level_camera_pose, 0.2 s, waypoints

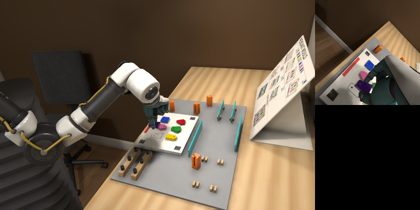R -60 470 710, 0 100 0, 21 0 98, 10, tips 15 28 124, 15 61 126, 6 45 63, -10 42 56, -22 42 51. Base. Camera 559, -5 49 87, 99 10 0
R485618427500600500521500598010t500500500i500500500m500500500r500500500l500500500 B500500500

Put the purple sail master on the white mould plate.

R485618428500600500521500598000t501512496i502487496m501499501r500499501l501499501 B498499497
